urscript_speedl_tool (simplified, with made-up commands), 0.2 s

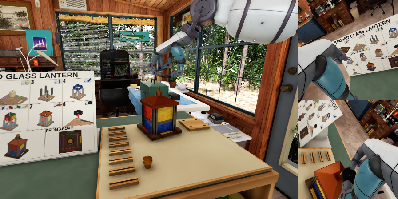R 66 72 604, -1 100 0, -89 -1 46, 20, tips 25 30 134, 25 85 135, 8 56 79. L -364 -36 260, 0 100 0, 57 0 -82, 119, tips 22 14 152, 30 -130 154, 6 -130 154. Base. Camera 311, 0 26 97, 100 0 0

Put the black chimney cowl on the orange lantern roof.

right: speedl(in_tool([0.023, 0.095, 0.081, 0.00, -0.01, 0.25]), a=5)
right: rq_move(245)
right: set_thumb([0.000, 0.000, 0.000])
right: set_index([0.000, 0.000, 0.000])
right: set_middle([0.000, 0.000, 0.000])
left: speedl(in_tool([0.000, 0.000, 0.000, 0.00, 0.00, 0.00]), a=5)
left: rq_move(0)
left: set_thumb([0.000, 0.000, 0.000])
left: set_index([0.000, 0.000, 0.000])
left: set_middle([0.000, 0.000, 0.000])
set_base([0.000, 0.000, 0.00])
